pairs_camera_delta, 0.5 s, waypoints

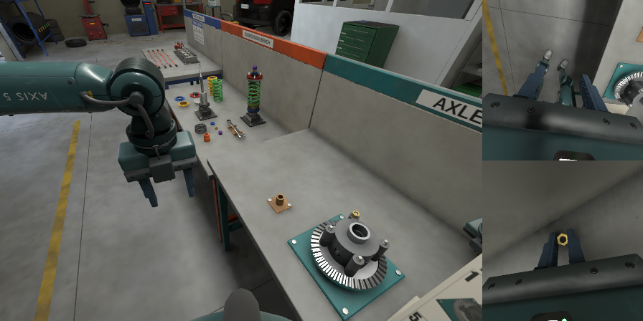R 708 271 619, 46 63 63, 16 64 -75, 16. L -132 65 408, 0 77 64, 93 -23 27, 58. Base. Camera 621, 0 -77 -64

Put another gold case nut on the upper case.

R: position x=-155 y=-74 z=-54 rotation rx=-0.3 ry=-0.4 rz=-0.5 grip=-16 | base forward=+0 left=+0 turn_left=+0.0
